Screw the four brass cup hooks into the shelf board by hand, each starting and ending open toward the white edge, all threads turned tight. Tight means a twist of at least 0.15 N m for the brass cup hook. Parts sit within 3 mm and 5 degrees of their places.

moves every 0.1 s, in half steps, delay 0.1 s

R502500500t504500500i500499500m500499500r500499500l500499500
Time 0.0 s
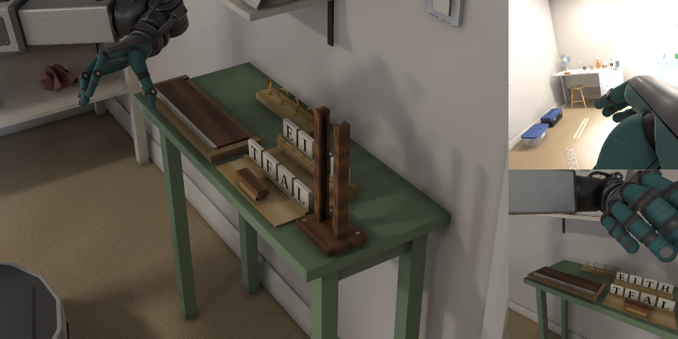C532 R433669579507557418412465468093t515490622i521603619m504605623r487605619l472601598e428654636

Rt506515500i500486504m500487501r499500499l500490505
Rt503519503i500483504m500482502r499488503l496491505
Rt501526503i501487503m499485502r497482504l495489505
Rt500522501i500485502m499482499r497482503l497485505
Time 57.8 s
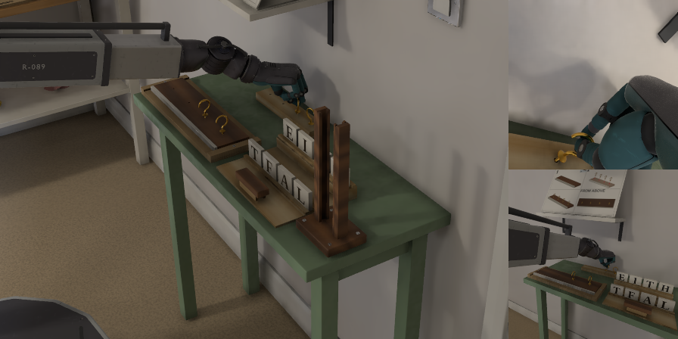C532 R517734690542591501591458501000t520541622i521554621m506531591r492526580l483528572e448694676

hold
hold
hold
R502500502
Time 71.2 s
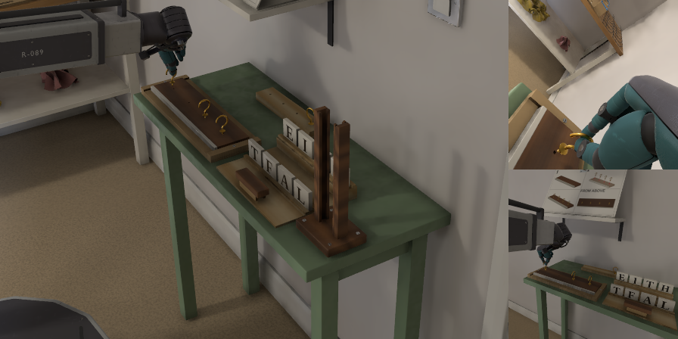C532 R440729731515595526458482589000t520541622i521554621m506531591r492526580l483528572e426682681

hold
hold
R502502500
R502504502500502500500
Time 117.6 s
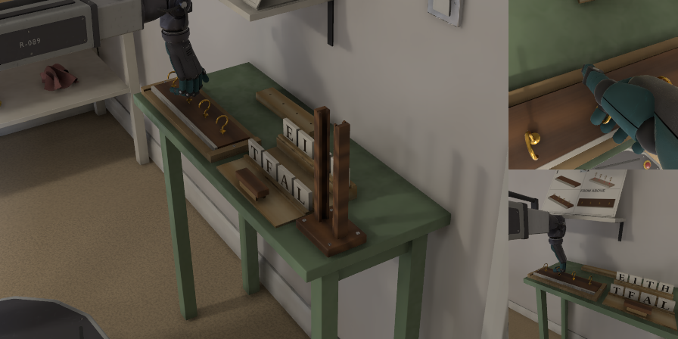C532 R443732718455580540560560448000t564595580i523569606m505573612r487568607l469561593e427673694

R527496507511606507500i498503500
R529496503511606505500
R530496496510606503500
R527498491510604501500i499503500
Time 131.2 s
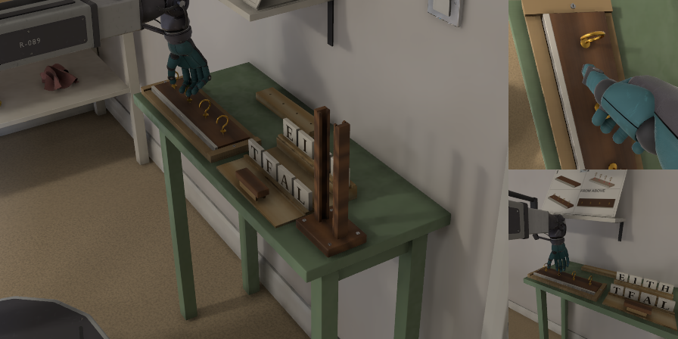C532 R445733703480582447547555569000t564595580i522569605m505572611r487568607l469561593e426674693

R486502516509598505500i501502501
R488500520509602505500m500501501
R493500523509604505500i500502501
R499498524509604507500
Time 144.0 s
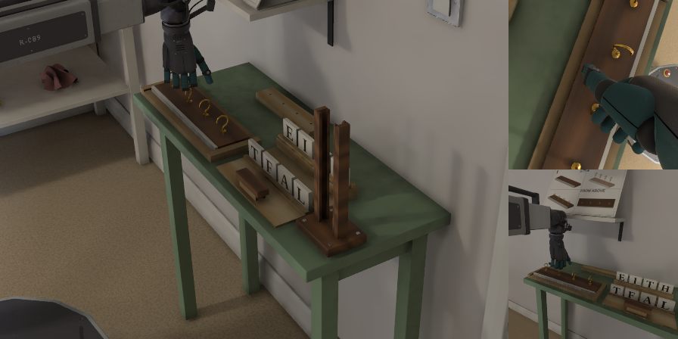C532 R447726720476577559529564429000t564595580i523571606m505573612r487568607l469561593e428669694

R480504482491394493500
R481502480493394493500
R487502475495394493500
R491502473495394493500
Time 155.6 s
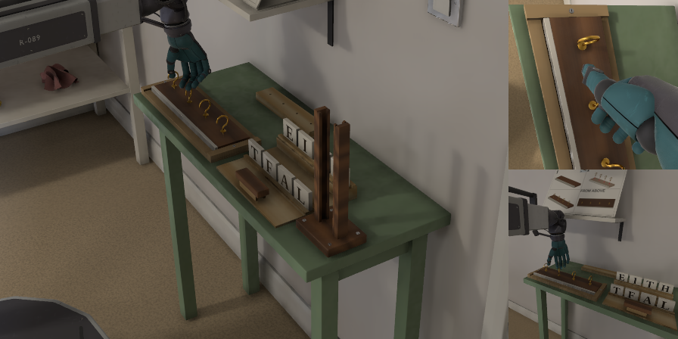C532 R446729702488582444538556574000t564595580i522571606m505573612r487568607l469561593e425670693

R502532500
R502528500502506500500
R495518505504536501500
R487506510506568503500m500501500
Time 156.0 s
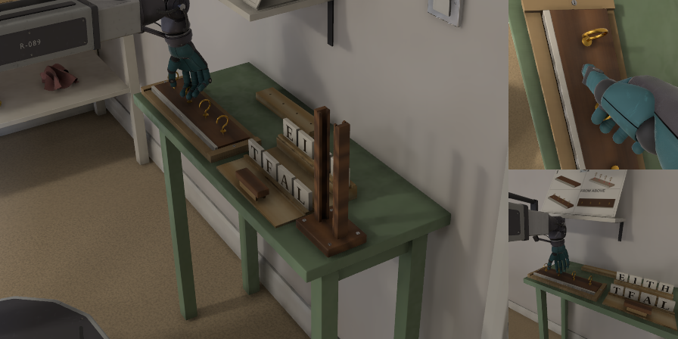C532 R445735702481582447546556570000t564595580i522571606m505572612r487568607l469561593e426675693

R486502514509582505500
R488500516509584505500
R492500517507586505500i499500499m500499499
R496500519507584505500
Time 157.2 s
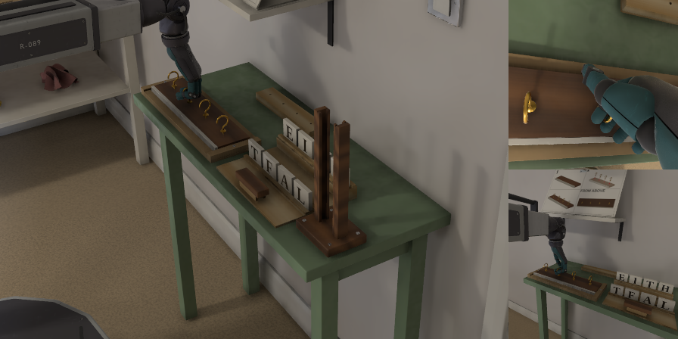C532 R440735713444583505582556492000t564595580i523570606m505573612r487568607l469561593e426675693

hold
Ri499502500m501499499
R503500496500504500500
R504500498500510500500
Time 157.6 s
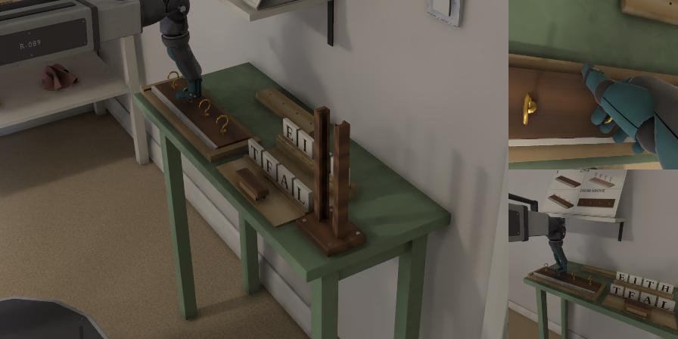C532 R440735713444583505582556491000t564595580i522571606m505573612r487568607l469561593e426675694

R504500500500514500500
hold
R504500498500504500500
Ri499501500
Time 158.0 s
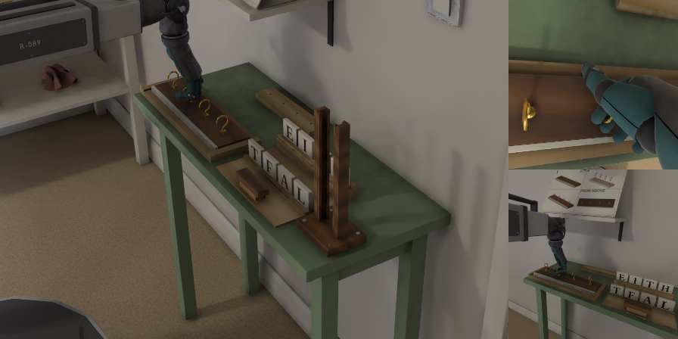C532 R441735713444583509581556486000t564595580i522571606m505572611r487568607l469561593e425675694

hold
R503500496
hold
R503500496500502502500m500500501
R504502498500510502500
R504502500502516502500
Rm500501500
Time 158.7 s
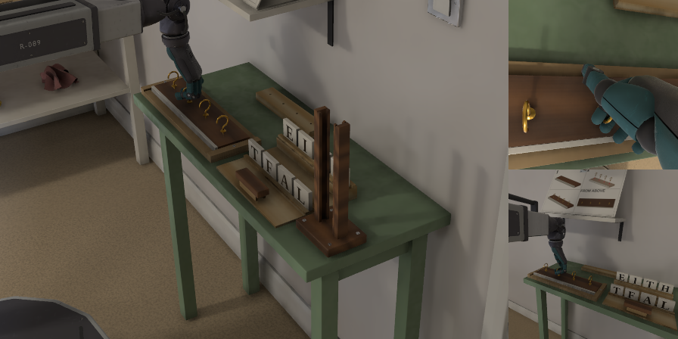C532 R441735714444582511580557483000t564595580i522570606m505573612r487568607l469561593e426676694

R503502496500504500500
hold
hold
Ri499502500m499499499
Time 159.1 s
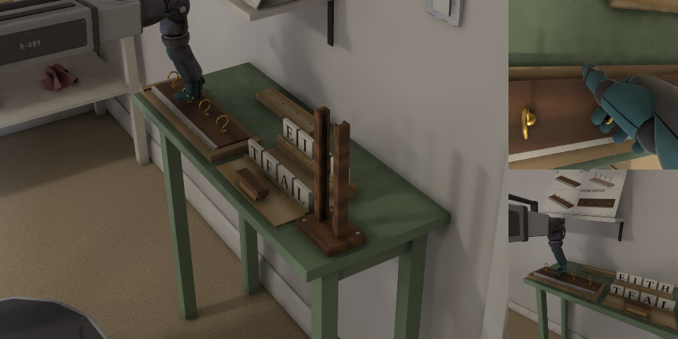C532 R441735714445582513580557481000t564595580i522570606m505573612r487568607l469561593e426676694

R501500496
R501500494500494500500i499508502m499505501r500505502l500504502
R500502484498458498500i499514503m500516503r499516504l498512504
R499502474496420497500i499525503m500521504r499516504l498512504
R503502473496412497500i499523502m501515503r499514502l498511502
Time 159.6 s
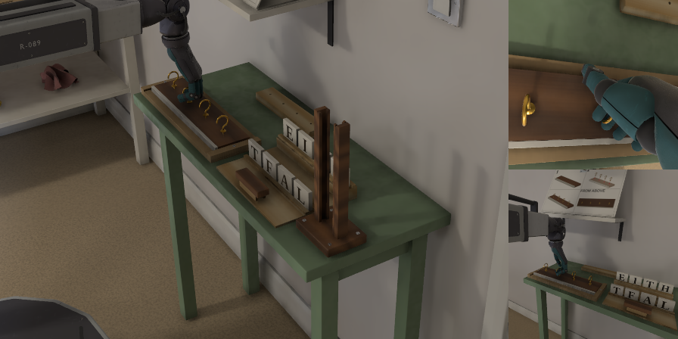C532 R441736711445583495583555505000t564595580i522583609m504586615r486580610l468570596e425676693

R505500477496428497500i500518500l499506500
R506502487496458499500
Ri500511499
R508502499i500508499
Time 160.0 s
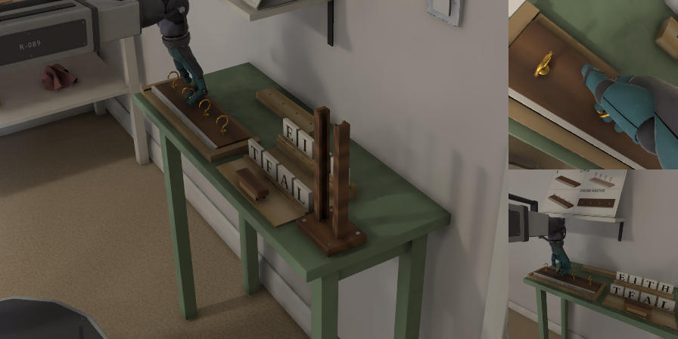C532 R441735707452584474578554532000t564595580i523592610m504592616r486587611l467576596e426676693

R510502501
R512504503i499507500
R512502503i499504500m501501500
R510498503i500493501m501503500
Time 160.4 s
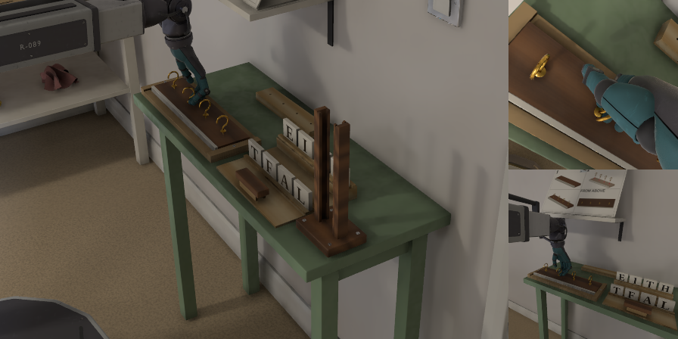C532 R443736708452584474578555532000t564595580i523599609m505591616r486587611l467576596e427676694

R508494501i501491500m501503500
R506486499i501491500m500503500
R504478500i500495500m499500500
R502470500
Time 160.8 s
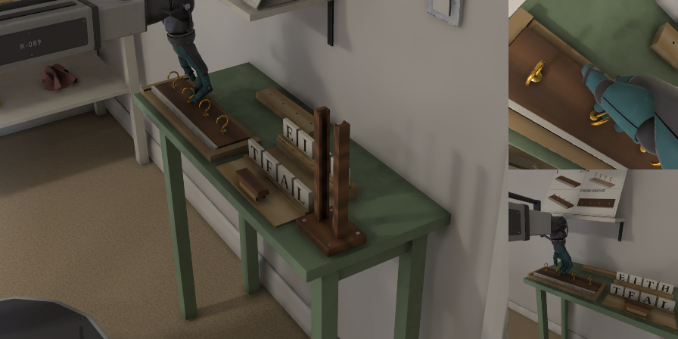C532 R444733708452584474578555532000t564595580i524589609m505594616r486587611l467576596e428673694

R502468500
R502480500m500498500
hold
hold
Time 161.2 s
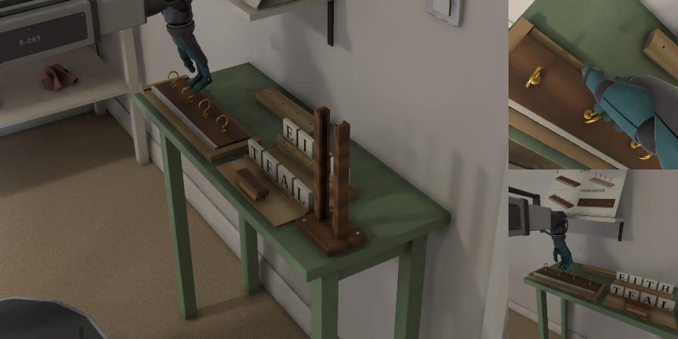C532 R444729709452584474578555532000t564595580i523588610m504593616r486587611l467576596e428670694

R498498500500510500500i500495499r501494500l501496499
R496496502502522502500i499485497r501484497l502487497
R493494505504538503500i499485497r501484497
R489494507504550503500i500496499m500495499r500496499l500497499
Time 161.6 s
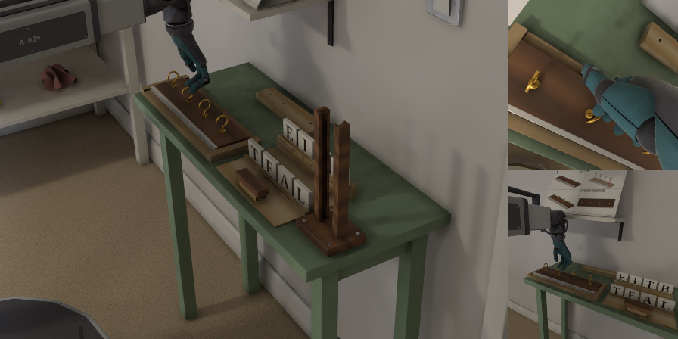C532 R443728710447583484581555520000t564595580i523577608m504592616r487574609l469566594e428669694

R491494507502544502500t499501500i500495498m500493499r501495498l500497499
R493496505502530502500t497502500i500494498m500491499r501494498l501496499
R496498500502516500500t495503499m500491498r501493497l501496499
Rt494503499i500493497m500490498r500493497l501496498
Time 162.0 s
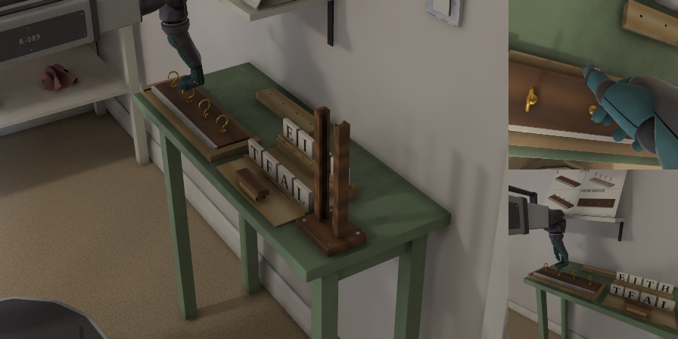C532 R441727712445583499583555500000t562597580i522570605m504583615r488568606l470562593e425669693

Rt503499500i500500501m500490497r500501500l500499500
Ri500502501
hold
hold
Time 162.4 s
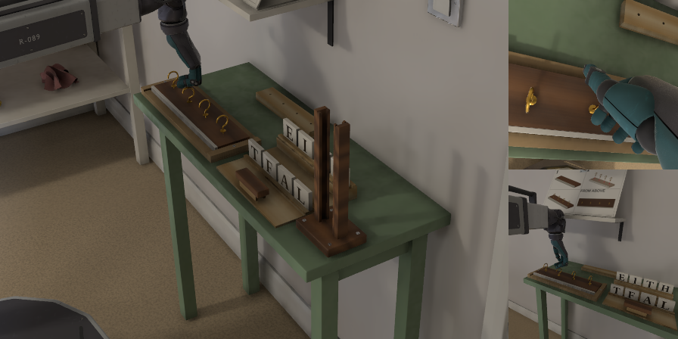C532 R441727712445583499583555500000t564596580i522570606m504574612r488568606l470561593e425669693

R502512500
R502524500
R502528500
R502526500500506502500
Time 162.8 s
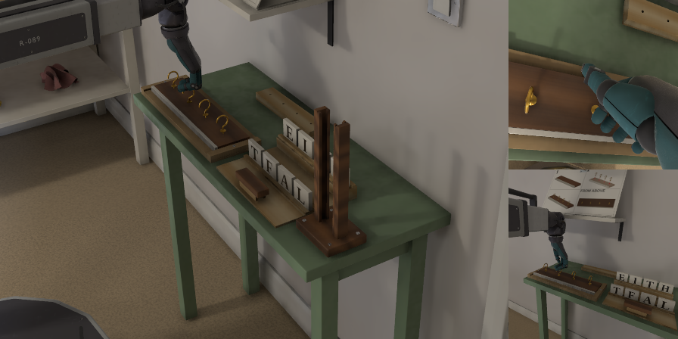C532 R441731712445583499583555500000t565596580i522571606m504573612r488568606l470561593e425672693

R505516507500542504500
R508504519503580506500
R513498521505598505500
R517498520507602507500m501499500
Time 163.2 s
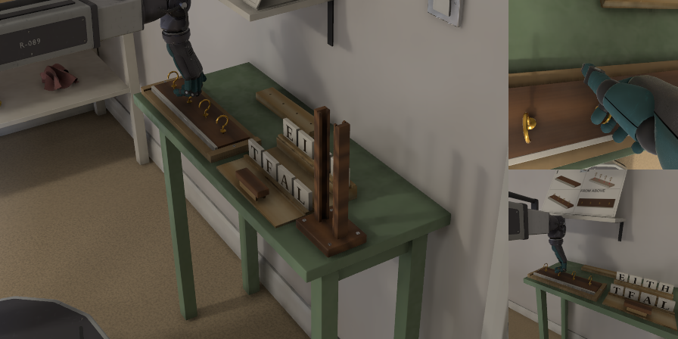C532 R442733716448581527572558462000t565596580i523570606m504574612r488568606l470561593e427674695

R522498515507602507500
R524498513509600507500
R527498509511602507500i499502501
R529498503511602505500m502498500
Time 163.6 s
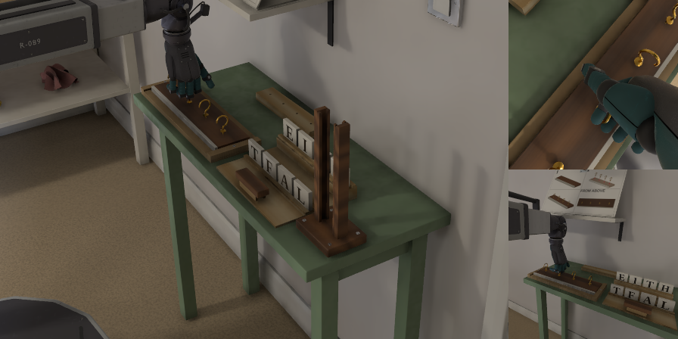C532 R448732720479576561525565428000t565596580i523569606m504574612r488568606l470561593e428674694

R528498499510602503500i498502501m502498499
R528498495510602501500m502497499
R527498489510602501500i499502501
R523500487508590501500
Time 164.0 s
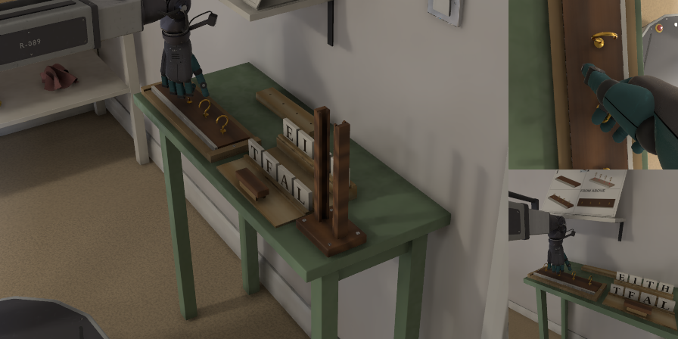C532 R455731720529572563469569435000t565596580i522570606m505574613r488568606l470561593e426674693

R509500495502530500500i499502500
R498500502498472498500m501496498
R497488504498464498500m501496498
R500476502500484500500i500501500
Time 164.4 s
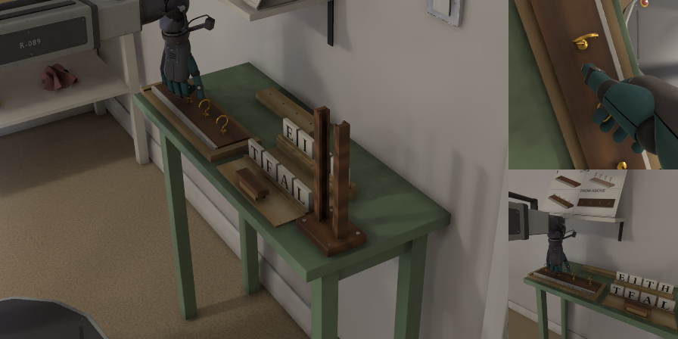C532 R455731720530572563468569435000t565596580i521572606m505572611r488568606l470561593e426673693

R502470498
R500474498500492500500i501499500
R492486503498454500500m500502501
R483496506494416501500m499502501
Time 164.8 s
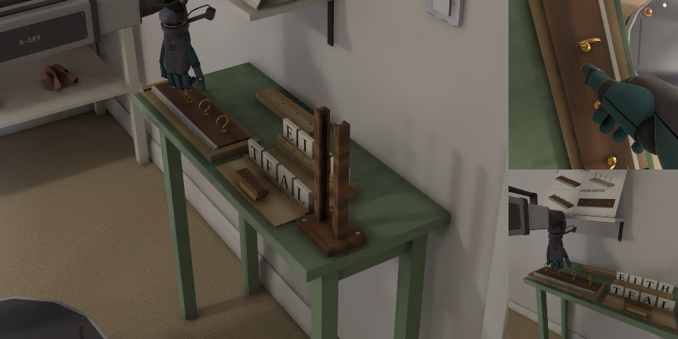C532 R454725720520572566479569431000t565596580i522572606m506570611r488568606l470561593e426669692

R478502503490398499500i500499500m499502501
R476502499490394497500i500499500
R475502493490394497500m500501500
R476504489491394495500
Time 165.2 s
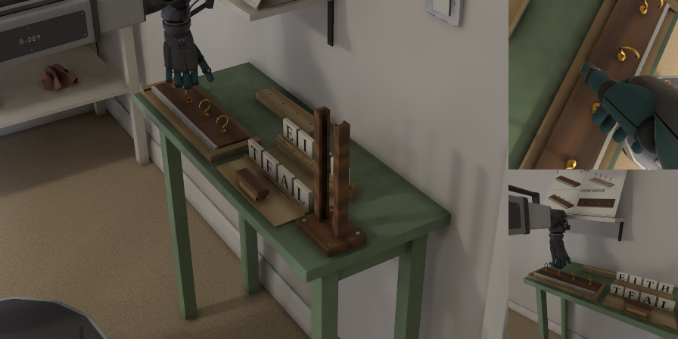C532 R447726720471577556536563431000t565596580i522571606m505572612r488568606l470561593e428669694

R480504484493394493500
R481502480493394493500
R487502475495394493500
R491502473495392493500
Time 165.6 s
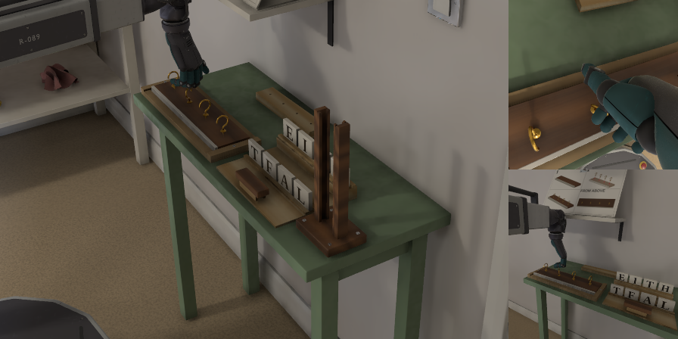C532 R441727715445582516578558476000t565596580i522570606m505573612r488568606l470561593e427669694

R496502470495394493500
R503500471493394495500
R509500473491394495500
R513500474491394495500
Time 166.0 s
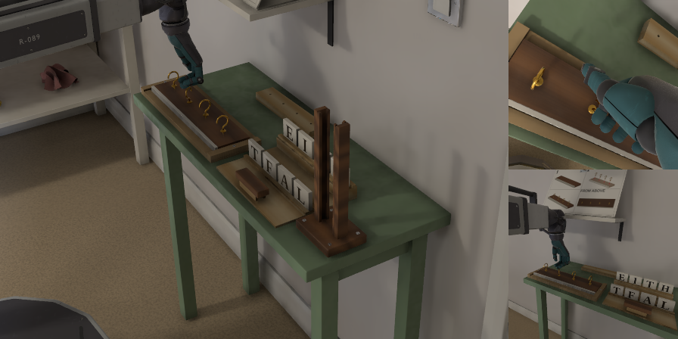C532 R442727707455584469575554538000t565596580i522570606m505573612r488568606l470561593e426669693

R517500478491394495500
R520500481491402495500
R515500488494440497500
R505500493498478500500
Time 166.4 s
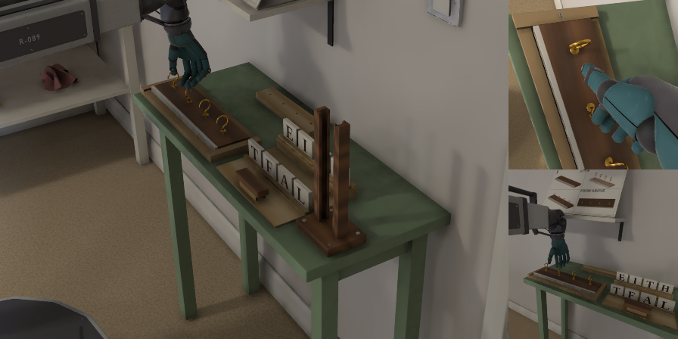C532 R446727703487582444539556573000t565596580i522570606m505573612r488568606l470561593e426669693

hold
R502500498500500500500
hold
R502512500
R502524500
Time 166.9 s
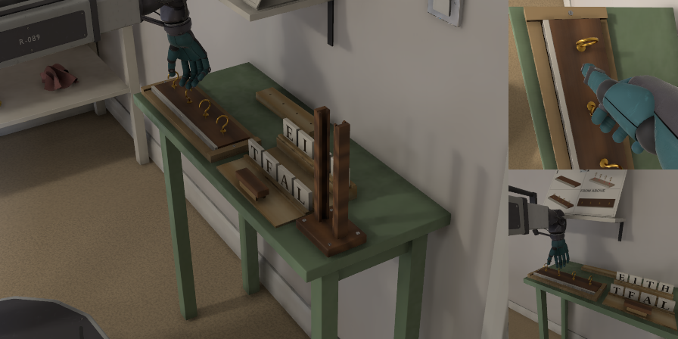C532 R446727702488582444538556574000t565596580i522570606m505573612r488568606l470561593e426670693

R502528498
R500526500502508500500
R493516505504542503500
R485506512507580505500
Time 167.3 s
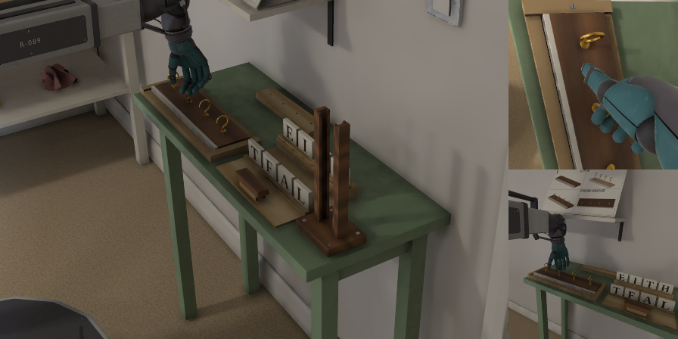C532 R446733703484582445542556572000t565596580i522570606m505573611r488568606l470561593e426674693

R486502518509598505500
R489500522509602505500i500501500
R493500523509604505500
R497500525509604505500
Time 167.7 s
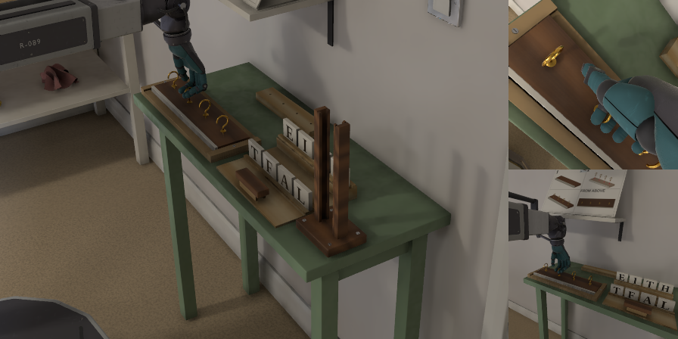C532 R441733708451584475578555530000t565596580i523569606m504573611r488568606l470561593e426674693

R503498526507602505500i499502500m501500501
R509498525505602507500
R513498523505602507500i499503500
R517498520507602507500i499503501
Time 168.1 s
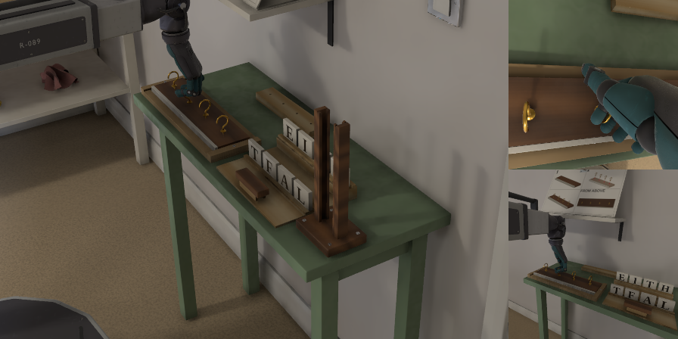C532 R441733715446582521576558470000t565596580i523569605m504573612r488568606l470561593e426674695

R522498517507602507500
R526498513509604509500i498503501
R527498507511604507500
R529498503511602505500
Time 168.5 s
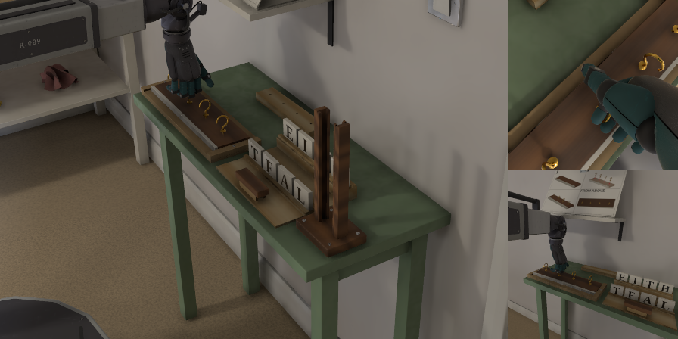C532 R447732720473577558532564430000t565596580i522570606m504573613r488568606l470561593e428674694

R528498497510602503500m501499499
R527498493510602501500
R525498489508604501500
R523500487508592501500i499503501
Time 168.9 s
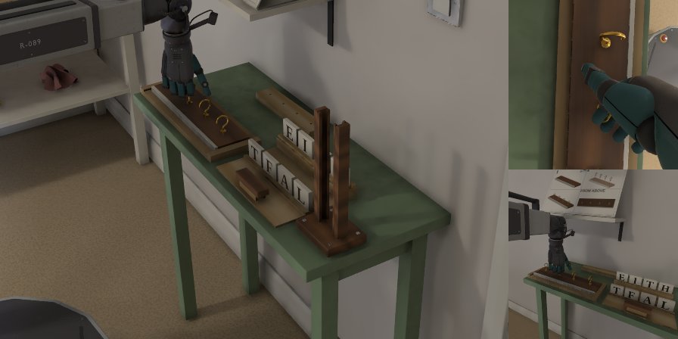C532 R454732720522573565476569431000t565596580i522570606m504574613r488568606l470561593e426674693

R509500493504532500500m501498498
R496500500498470498500i500503501m502497498
R494490503498464498500i500502500
R500476500500486500500
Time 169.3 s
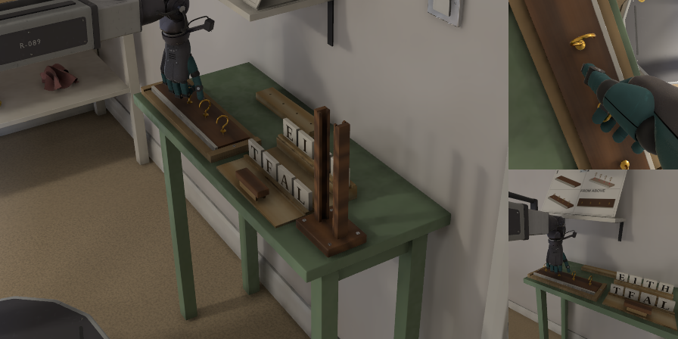C532 R455732720531572562468570436000t565596580i522573607m505573611r488568606l470561593e426674693

R502468498
R502472500500492500500i501499500m500498500
R492486503496454500500i501498500m499500501
R483496506494416501500m499501501
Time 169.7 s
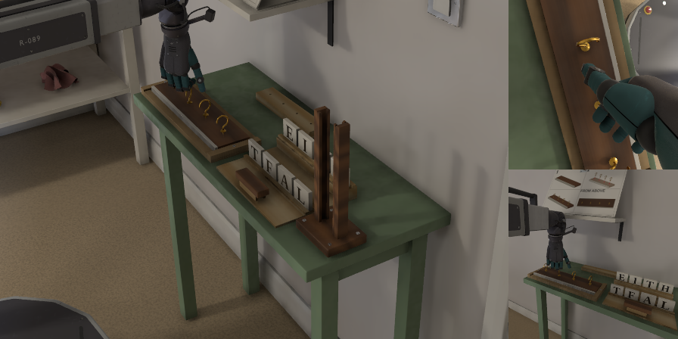C532 R454726720525572565473569433000t565596580i522573606m506571611r488568606l470561593e426669693

R478502503492398499500
R476502499490394497500i500499500
R475502493489394495500
R476502489491394495500
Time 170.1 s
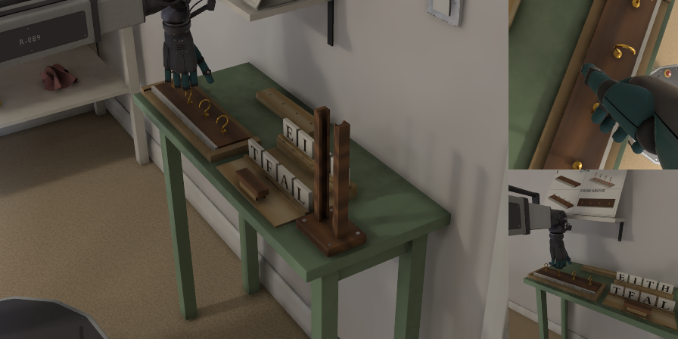C532 R447726720476577560529564429000t565596580i523571606m505572612r488568606l470561593e428669694

R480504484491394493500
R481504480493394493500
R487502475495394493500
R491502473495394493500
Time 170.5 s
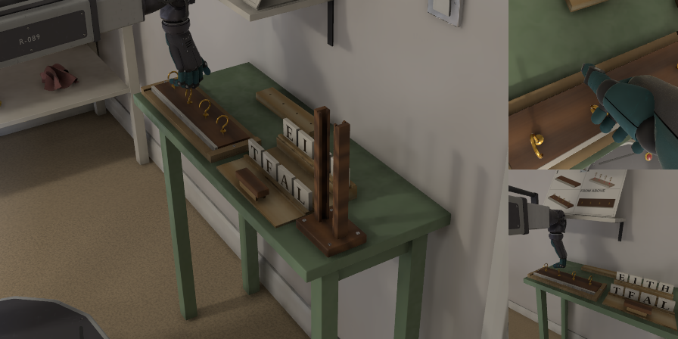C532 R442727715446581522575558469000t565596580i523571606m505572612r488568606l470561593e426669694

R497502472495394495500
R503502471493394495500
R508500471491394495500
R513500474491394495500
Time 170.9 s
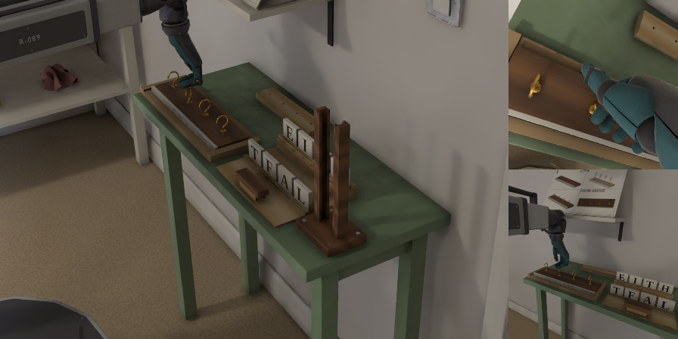C532 R441728708451584475578555531000t565596580i523571606m505572612r488568606l470561593e426669693

R517498478491394495500
R520498481491402495500
R515500488494440497500
R507500495498478500500
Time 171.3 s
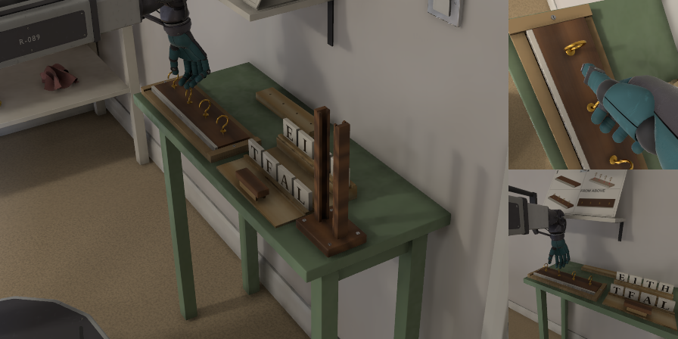C532 R446727703485582445541556572000t565596580i523571606m505572612r488568606l470561593e426669693

hold
hold
R500514498
R500528498
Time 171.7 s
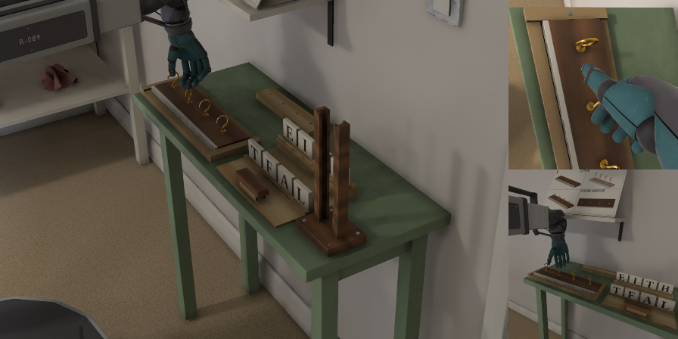C532 R446727702487582444537556574000t565596580i523571606m505572612r488568606l470561593e426670693

R502532498
R502530500500506500500
R495520505504536501500
R487508510506568503500m500501500
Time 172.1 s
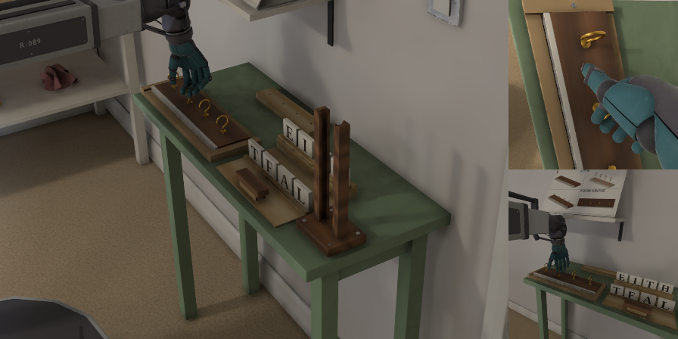C532 R446734703484582445541556572000t565596580i523571606m505572612r488568606l470561593e426675694

R485502512508582503500
R488500516509586505500
R492500519509586505500
R494500519507584505500
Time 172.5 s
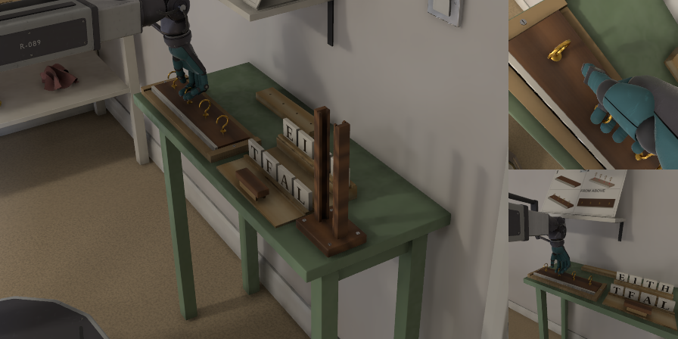C532 R442735707455584469574555539000t565596580i523570606m504573611r488568606l470561593e426675693

R496500517504570503500i499501499
R500500514504554503500
R503500512504544503500i498500499m501500501
R503500510502538502500i498501500m501500501
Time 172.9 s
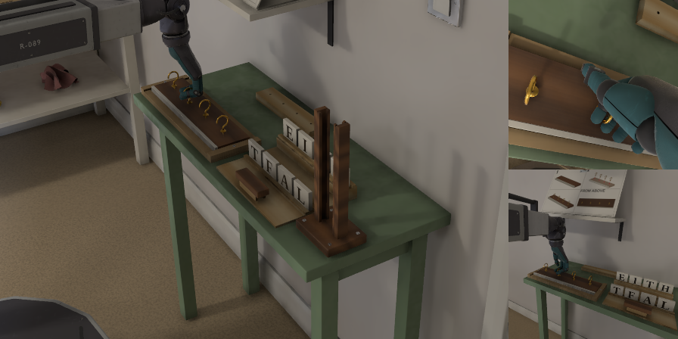C532 R441735711444583497583556502000t565596580i524570605m503573611r488568606l470561593e426675694

R503500506502522502500
R504502501502508502500i498502501
hold
Ri497503501m504498500
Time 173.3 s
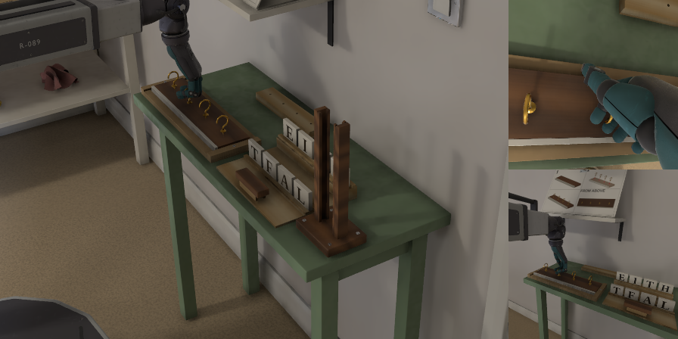C532 R441734713444583505583556491000t565596580i524569606m502574612r488568606l470561593e426675694

hold
Rm504498500
Ri496504501m504498500
R504504501502510502500m505497500
R504506503502516502500
R504506501502512502500i495504501
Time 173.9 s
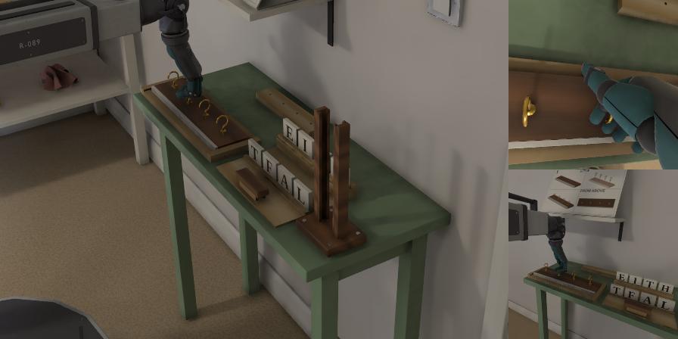C532 R441734713445583507582555487000t565596580i524569606m502574612r488568606l470561593e425675694

Ri495505501
Ri494505501m506497499
Ri494506501m506496499
hold
Ri493506501m507496499
R504508500500496504500i492511502m508501501r499505502l499504501
R503508490498460502500i491520503m510511504r499516504l498511503
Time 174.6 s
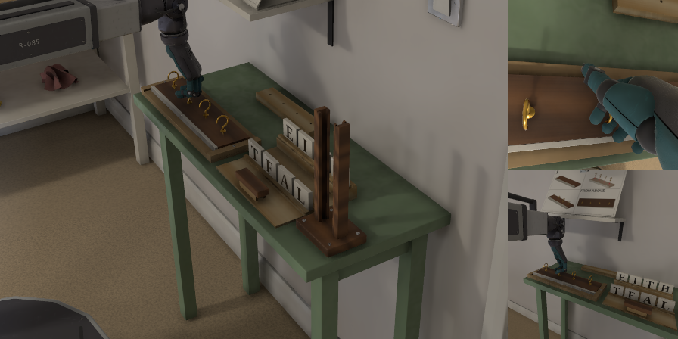C532 R441734713445584506583555488000t565596580i524569606m503574612r488569607l469562593e425675694

R504508479498424500500i490529502m512514504r499516504
R506510479498422500500i488529500m512517503r499513502l498511502
R510510485498442502500i488529498m512518502
R509508491499470504500i489518496m512518500
